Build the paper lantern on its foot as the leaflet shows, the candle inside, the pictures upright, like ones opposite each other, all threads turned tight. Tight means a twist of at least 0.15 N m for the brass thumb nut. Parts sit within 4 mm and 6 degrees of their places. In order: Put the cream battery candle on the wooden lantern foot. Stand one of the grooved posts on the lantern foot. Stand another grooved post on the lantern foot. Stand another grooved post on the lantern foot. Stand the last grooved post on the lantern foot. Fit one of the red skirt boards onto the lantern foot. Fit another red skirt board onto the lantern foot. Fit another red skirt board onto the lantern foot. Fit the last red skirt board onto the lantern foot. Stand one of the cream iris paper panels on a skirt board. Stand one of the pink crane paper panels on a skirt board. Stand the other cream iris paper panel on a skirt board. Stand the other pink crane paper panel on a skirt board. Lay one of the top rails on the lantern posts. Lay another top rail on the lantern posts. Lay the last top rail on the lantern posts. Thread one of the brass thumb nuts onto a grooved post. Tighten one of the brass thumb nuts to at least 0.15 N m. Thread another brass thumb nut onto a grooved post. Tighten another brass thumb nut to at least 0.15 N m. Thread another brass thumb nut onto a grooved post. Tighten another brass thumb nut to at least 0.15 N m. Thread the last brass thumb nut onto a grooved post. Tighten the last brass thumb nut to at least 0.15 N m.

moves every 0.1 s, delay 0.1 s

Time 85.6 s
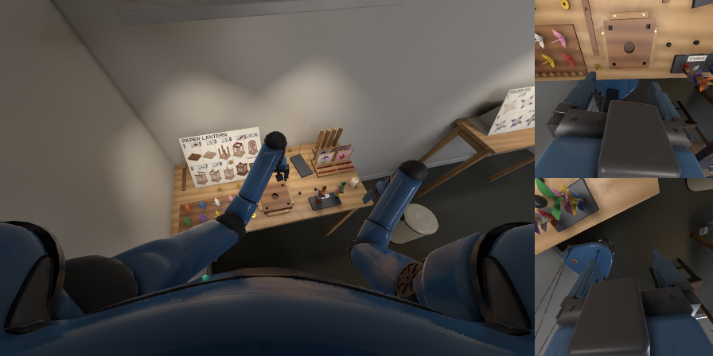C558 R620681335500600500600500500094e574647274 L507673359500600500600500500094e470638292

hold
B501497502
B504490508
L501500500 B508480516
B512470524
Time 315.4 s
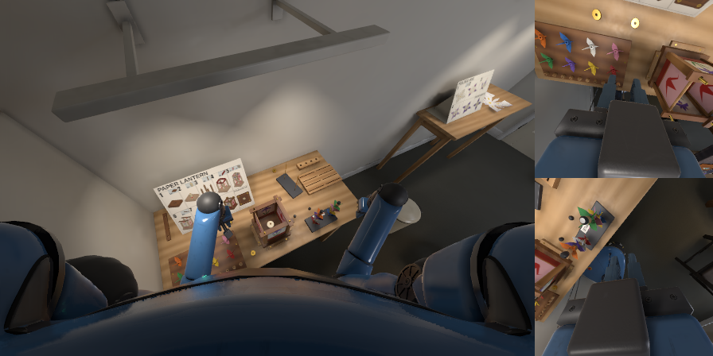C558 R598681318506599509598497478018e556654250 L448691310500600499591501542029e445653234

L447507509
L447506510
L447506509
L448506509
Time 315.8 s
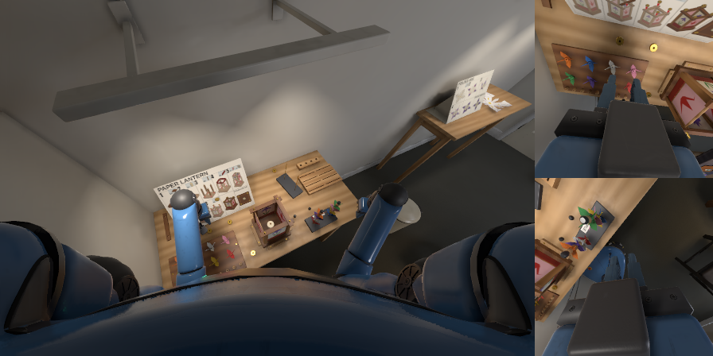C558 R598681318506599509598497478018e556654250 L425694314500600499591500542029e448654240

L448506510
L447506510
L447506509
L447506509
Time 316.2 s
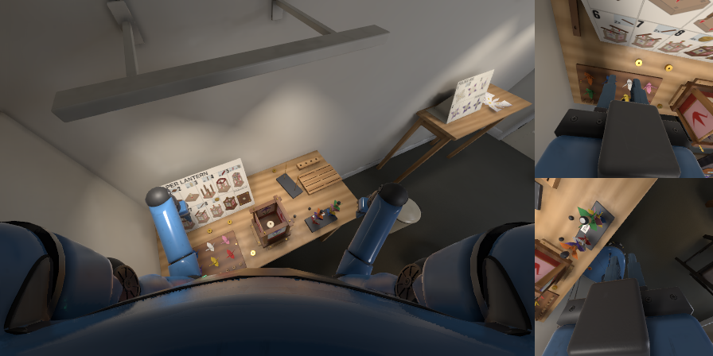C558 R598681318506599509598497478018e556654250 L402697318500600499591500542029e442654251

L447506510
L447506510
L448507509
L449510509500499500500
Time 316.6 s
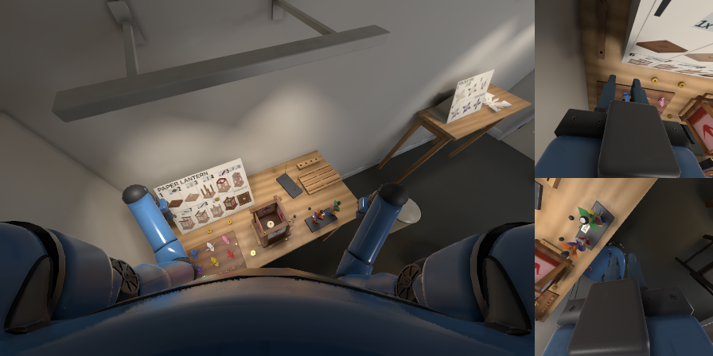C558 R598681318506599509598497478018e556654250 L379700322500600499591500542029e431651263

L453520509
L460530508
L475541504
L488547502
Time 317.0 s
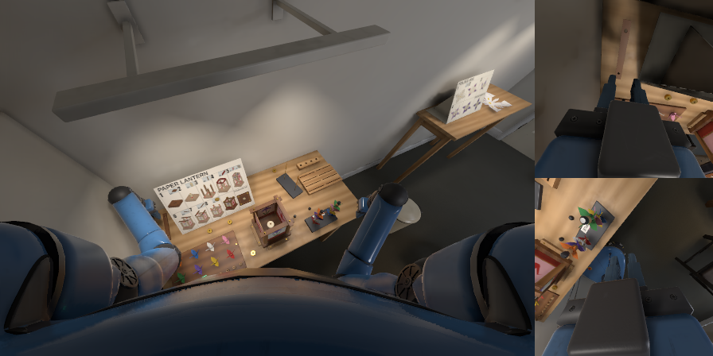C558 R598681318506599509598496478018e557654250 L363714325501600499590500543029e420647271

L496548501
L500543501
L501532500
L501521500
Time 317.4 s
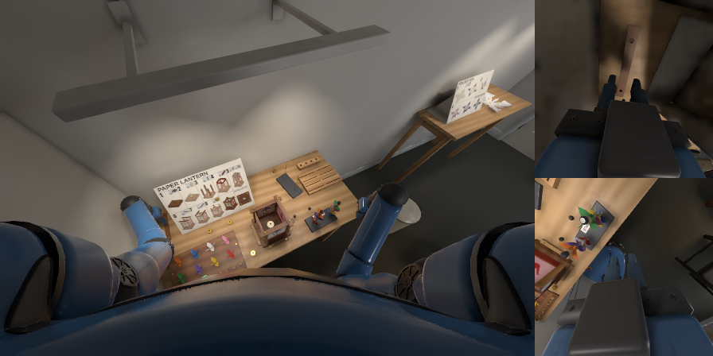C558 R598681318506599509598497478018e556654250 L361732325501600499590500543029e415644274

L500513501
L500507501
L500503500
L500502500
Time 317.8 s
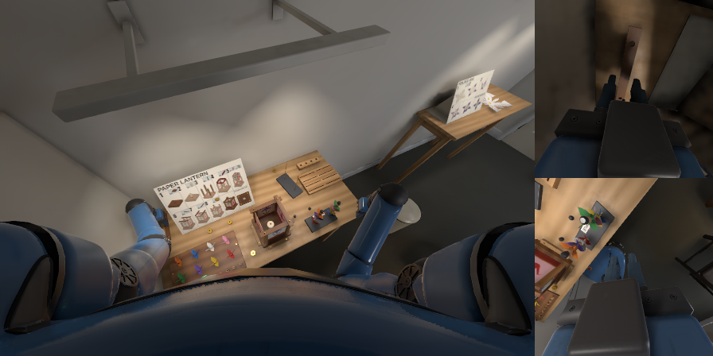C558 R598681318506599509598496478018e556654250 L361736325500600499590500543029e414643276

hold
hold
L501508501501500500500
L502516501
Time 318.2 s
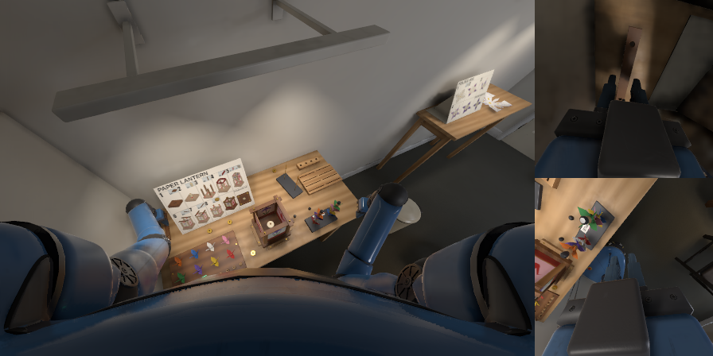C558 R598681318506599509598497478018e556654250 L362738325500600500590500543029e413642277

L502516501
L501512501
L500507500
hold
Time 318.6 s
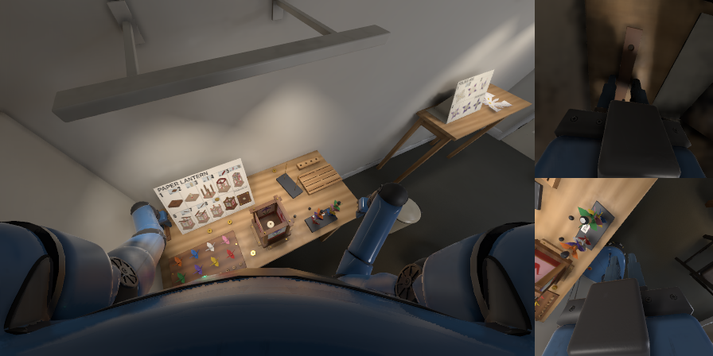C558 R598681318506599509598496478018e556654250 L362743325500600500590500543029e410639280

hold
L500499499500500500471
hold
L500500500
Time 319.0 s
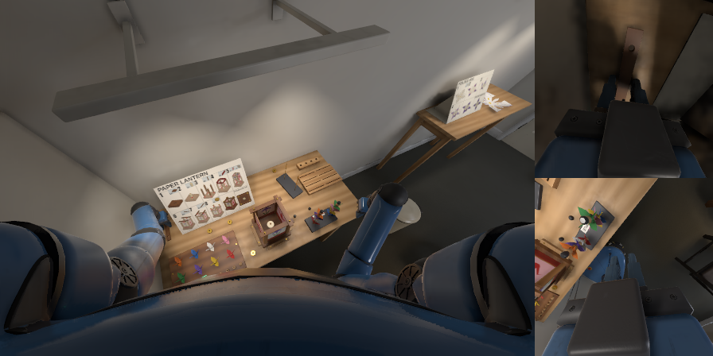C558 R598681318506599509598497478018e556654250 L362743325500600500590500543029e410639280

hold
hold
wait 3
L500492500
L500483500
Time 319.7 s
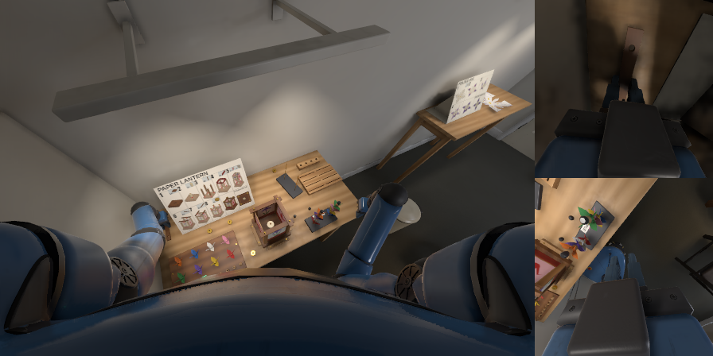C558 R598681318506599509598496478018e556654250 L362743325500600500590500543019e411640279

L501475500
L501472499
L501477499
L500485500500500500500
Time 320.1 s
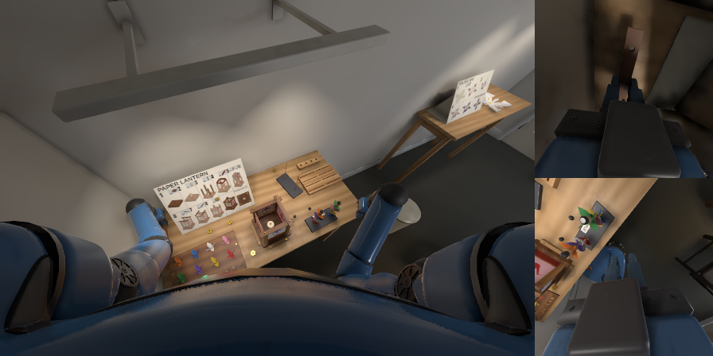C558 R598681318506599509598496478018e556654250 L362732325500600500590500543019e417645274

L499491501
L500495500
L500497500
hold
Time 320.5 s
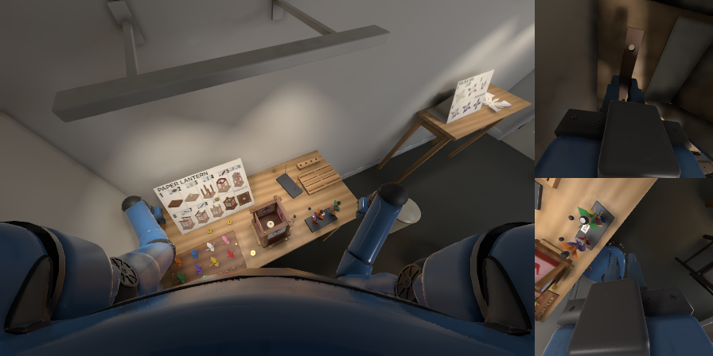C558 R598681318506599509598496478018e556654250 L362729325500600500590500543019e418645273

hold
L500488499
L500475500
L500462500
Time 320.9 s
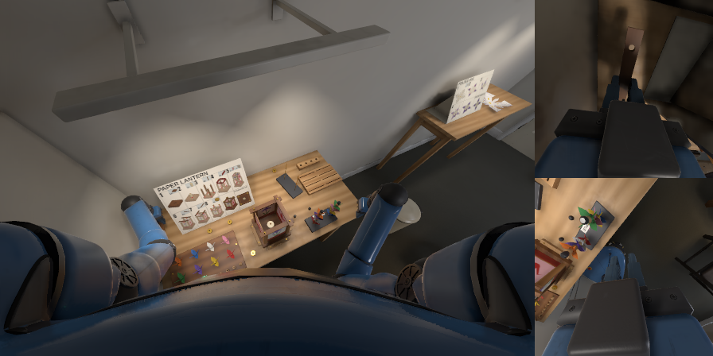C558 R598681318506599509598496478018e556654250 L362725325500600500590500543019e419646272

L501452499
L505448498
L510448497
L516449495
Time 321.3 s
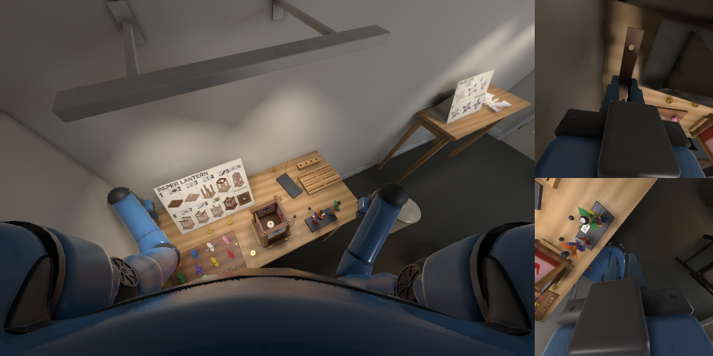C558 R598681318506599509598496478018e556654250 L364704325499600501590500543019e422648269

L520451493500500500500
L523454493503500503500
L525459492506500505500
L534473489507501505500
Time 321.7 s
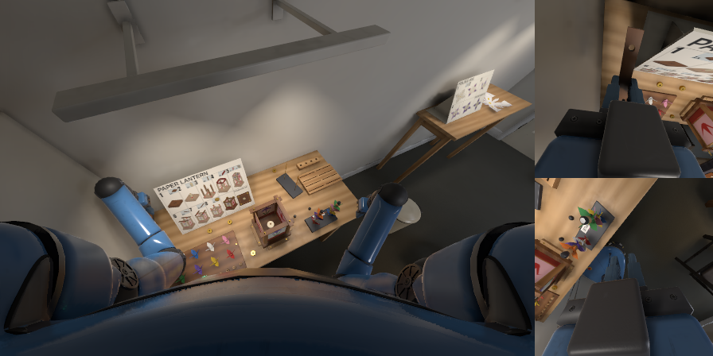C558 R598681318506599509598496478018e556654250 L373683322496600504590502543019e429651264

L544487487506501504500
L550497487505500502500
L552501488504500500500
L553503488
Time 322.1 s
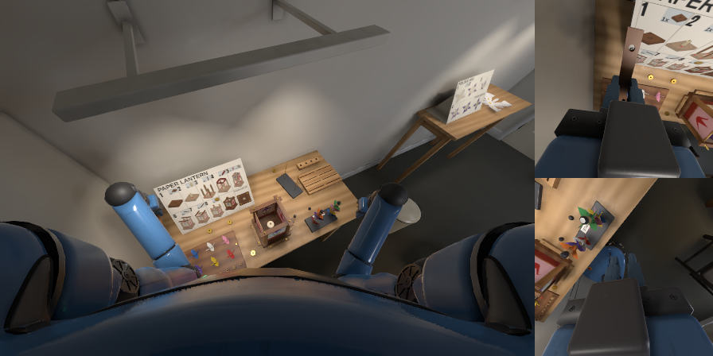C558 R598681318506599509598496478018e556654250 L392678317490599513590503542019e443654250

L554503489502500498500
L555503491502500497500
L555503493501501496500
L555503494500501495500
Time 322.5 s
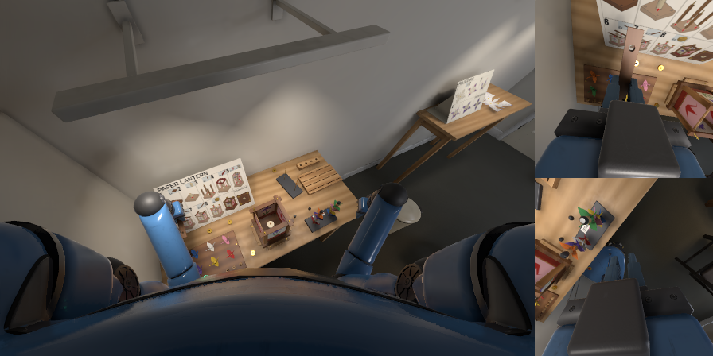C558 R598681318506599509598496478018e556654250 L416679312492598515591500542019e450653235

L556504496499500495500
L556504498499500495500
L556503500499501495500
L556503502499501496500
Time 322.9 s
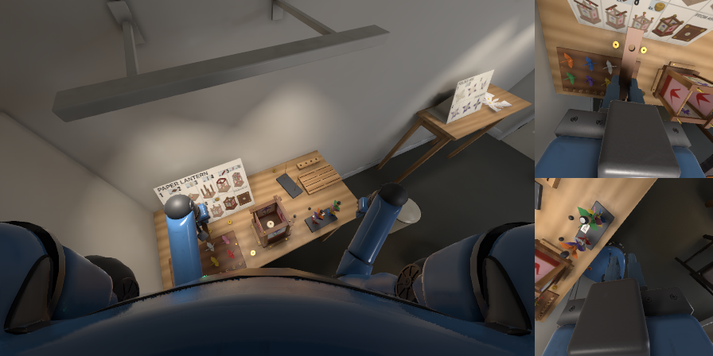C558 R598681318506599509598496478018e556654250 L440680311498599515591496542019e446652229

L556503503498500496500
L556503505498500496500
L556503506499500496500
L556503508499500497500
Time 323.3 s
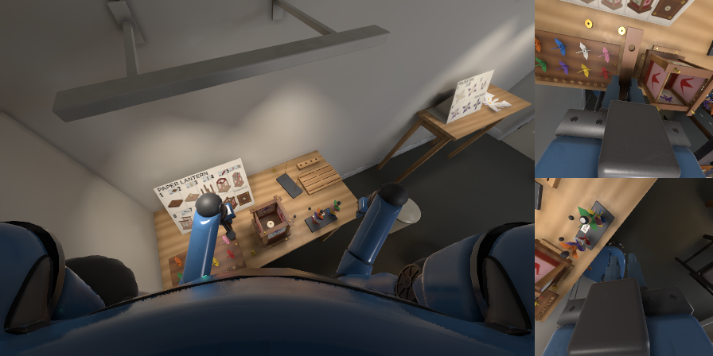C558 R598681318506599509598496478018e556654250 L464681312502599512591493542019e442653235

L555503509498501498500
L550507508496501499500
L541511506494500500500
L525514504493500502500
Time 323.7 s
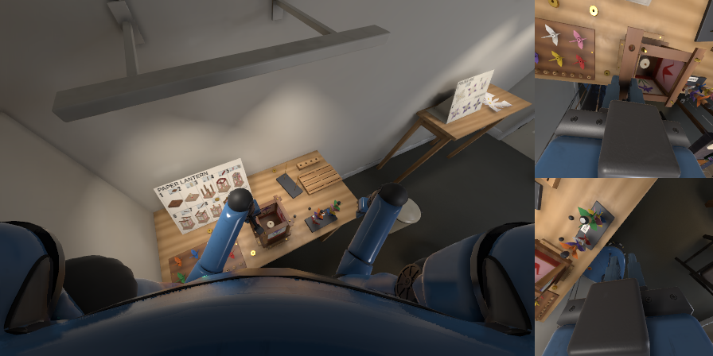C558 R598681318506599509598496478018e556654250 L486684315504600508591494542019e447654248

L510514502494500503500
L503510501
L500506500
L500504499
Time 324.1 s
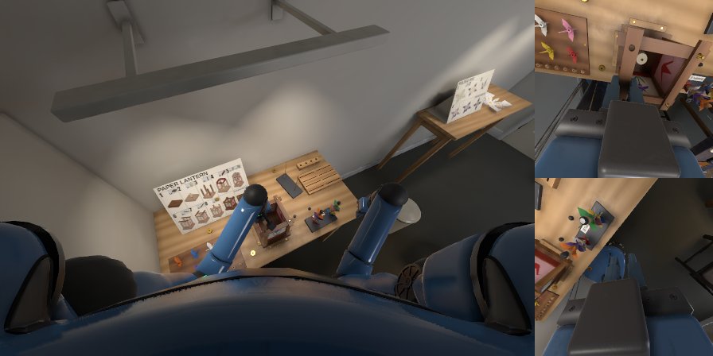C558 R598681318506599509598496478018e556654250 L491689316501600501591499542019e449654251

L500502500
hold
L500500500
hold
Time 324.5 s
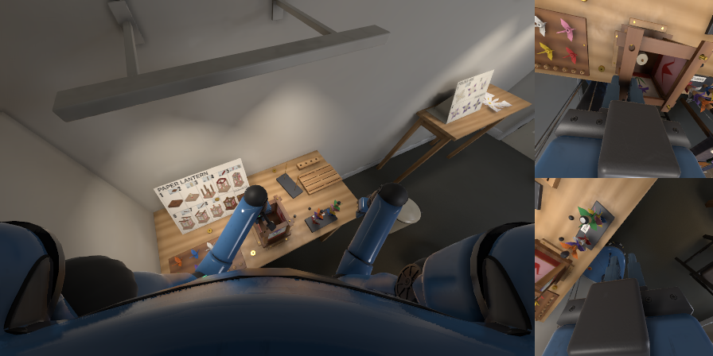C558 R598681318506599509598496478018e556654250 L491690316501600501591499542019e449654251

hold
L499500500499499500500
L499501501499499499500
L500503501
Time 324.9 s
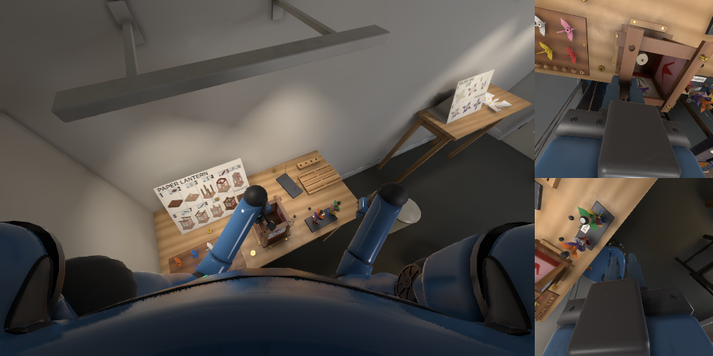C558 R598681318506599509598496478018e556654250 L491690316501600500590499543019e449654251

L500506501
L500508500
L500510500
L500509500
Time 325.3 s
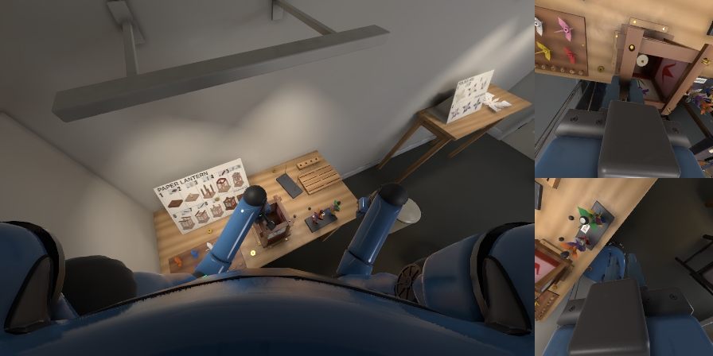C558 R598681318506599509598496478018e556654250 L491693317501600500590499543019e449654251

L500507500500499500510
L500504500
hold
hold
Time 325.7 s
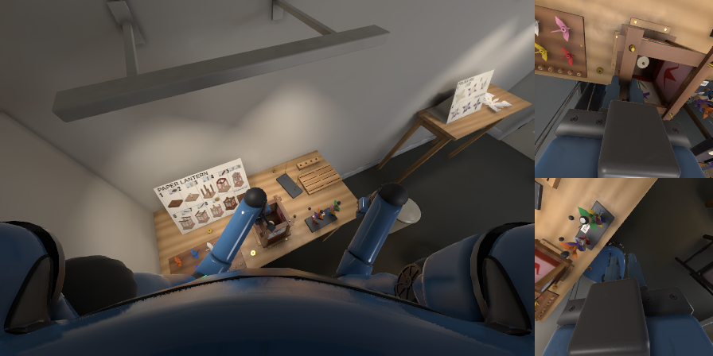C558 R598681318506599509598496478018e556654250 L491695317501600500590499544024e449654250

hold
hold
L499488500500500500507
L496479500
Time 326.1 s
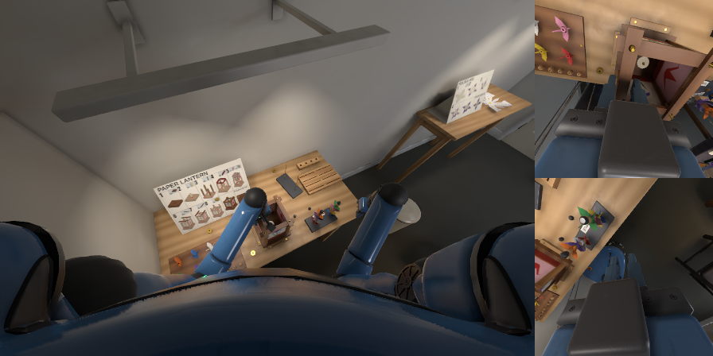C558 R598681318506599509598496478018e556654250 L490694317501600500590499543036e449654251

L480483500500496500500
L463493501500491500500
L453507501499489500500
L451520501500489501500
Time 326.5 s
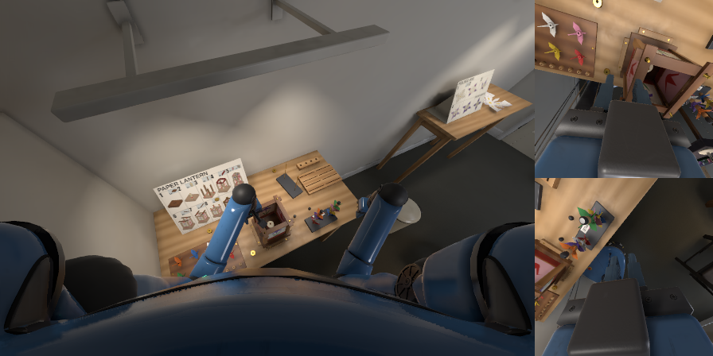C558 R598681318506599509598497478018e556654250 L477690317502600500585498553036e446654246

L452528501500489501500
L454531501500489501500
L456532501500489501500
L456532501500489501500
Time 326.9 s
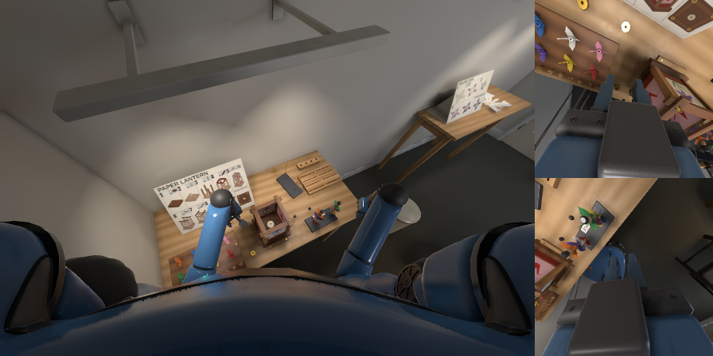C558 R598681318506599509598497478018e556654250 L457703318502600500575499566036e445654239

L455532501500489502500
L455532501500490502500
L455532501501490501500
L456532501501489501500
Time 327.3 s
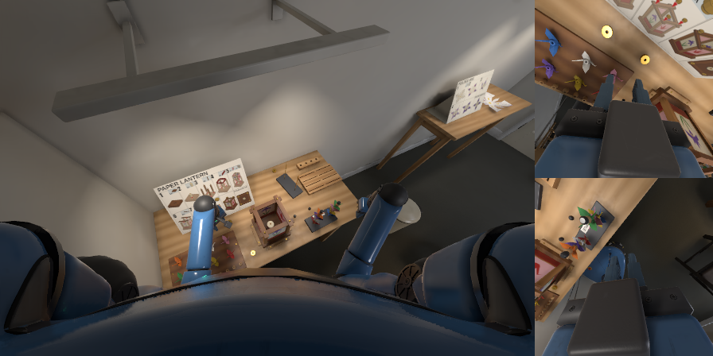C558 R598681318506599509598497478018e556654250 L437717318501600500563500577036e447654239

L460532501500490501500
L467531501500492501500
L479526500
L490520500500498501500
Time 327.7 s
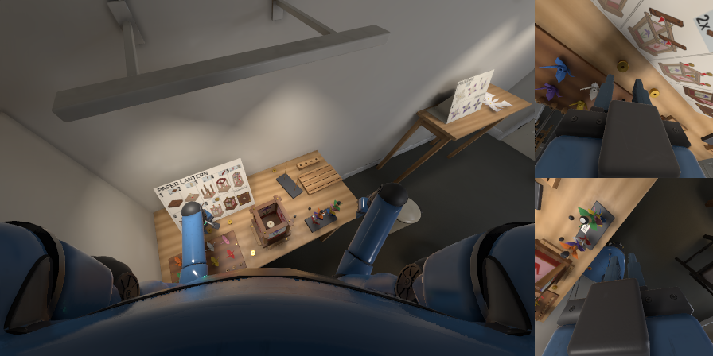C558 R598681318506599509598497478018e556654250 L423730318501600500554500584036e446654244

L497513500
L500507500
L500504500
L500502500
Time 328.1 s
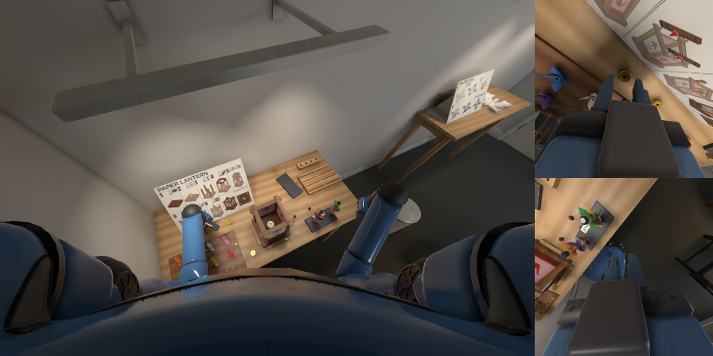C558 R598681318506599509598497478018e556654250 L422735318500600499553501585036e446654246

hold
hold
L500510501501501500500
L501518502
L501518501
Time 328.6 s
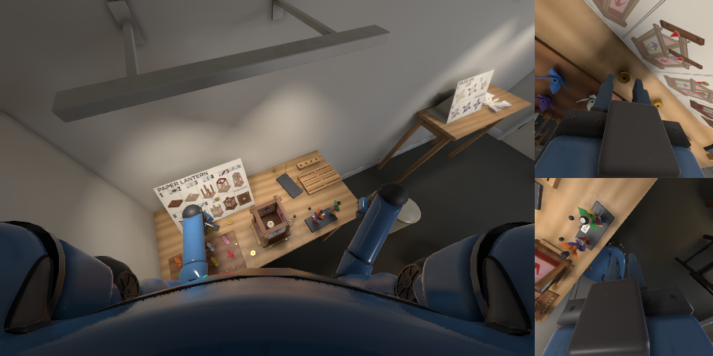C558 R598681318506599509598496478018e556654250 L422738319500600500554500584036e446654247

L500513500
L500507499
hold
hold
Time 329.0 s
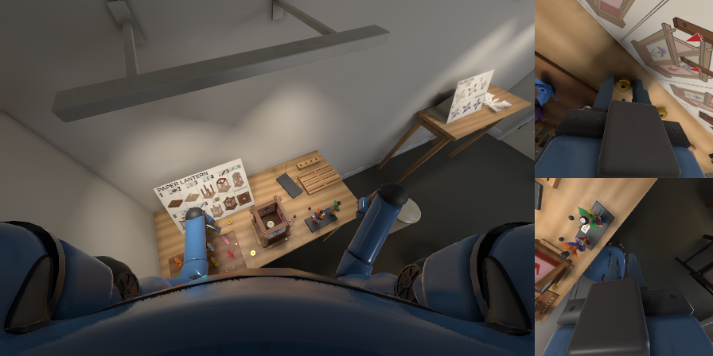C558 R598681318506599509598496478018e556654250 L423743319500600500554500584036e445654248

L500500500500500500464
hold
hold
hold
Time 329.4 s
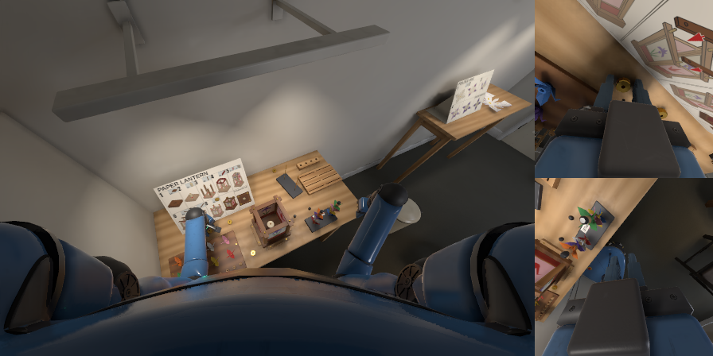C558 R598681318506599509598496478018e556654250 L422743319500600500554500584034e445654248

hold
hold
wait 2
L502488500
L505476500500499500500
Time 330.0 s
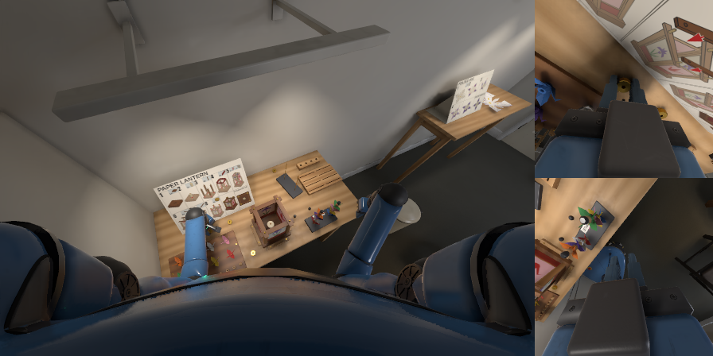C558 R598681318506599509598496478018e556654250 L423742319500600500554500584025e445654247

L515466499500496500500
L526460498500493500500
L536461498500491500500
L541464498500489500500
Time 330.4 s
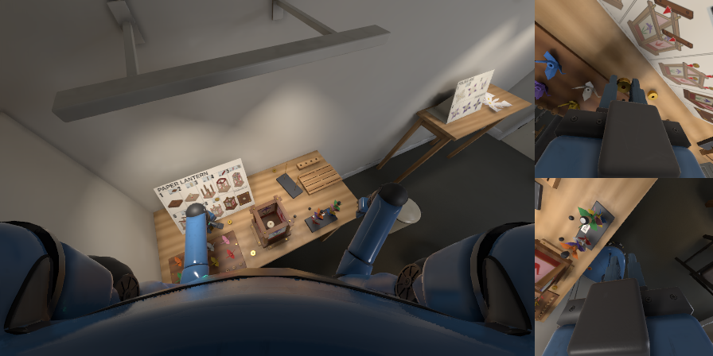C558 R598681318506599509598496478018e556654250 L431727319499600501547500588025e447654240

L544466498500489499500
L544467499500489499500
L544467499499488499500
L545467498499488499500
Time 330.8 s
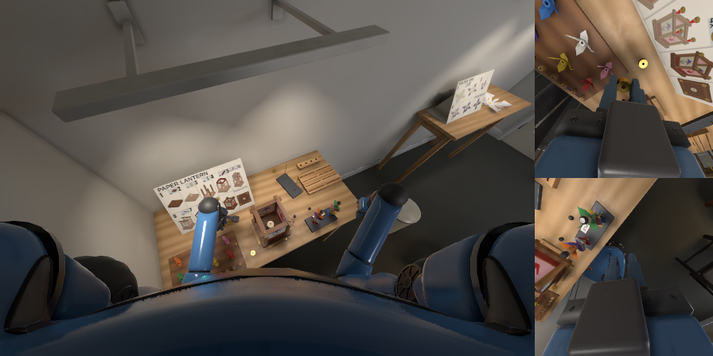C558 R598681318506599509598496478018e556654250 L450711318499600501532499595025e445654238

L545467498500489499500
L545467498500489499500
L546468499500488499500
L547470499500488499500
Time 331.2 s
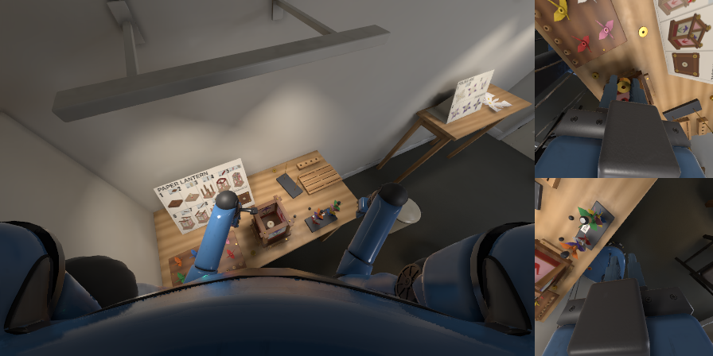C558 R598681318506599509598496478018e556654250 L469697317499600501515499599025e445654243

L550476499500487498500
L552481499501487498500
L554485498502486497500
L556486498503486496500
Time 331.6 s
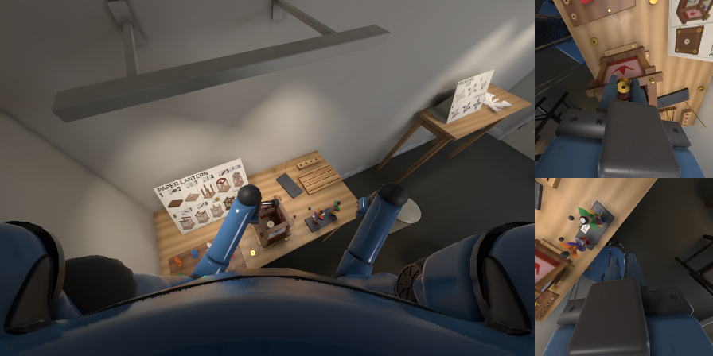C558 R598681318506599509598496478018e556654250 L491687316501600503495497600025e450654252

L556486498502486496500
L554487498501486496500
L547492499499488498500
L538497499498490500500
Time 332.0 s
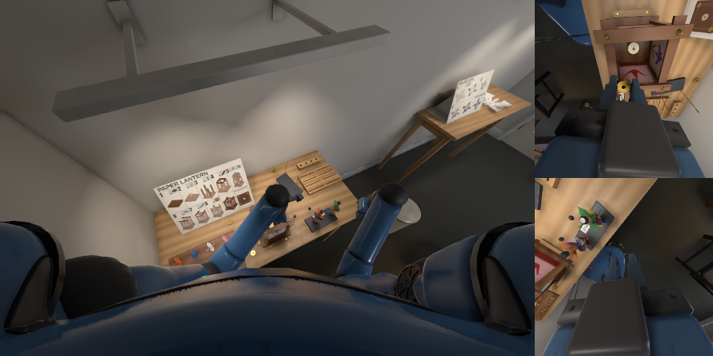C558 R598681318506599509598496478018e556654250 L515682315504600506474495597025e461652261

L524502500498494501500
L510506500498498502500
L503506500498499501500
L500505500498500501500
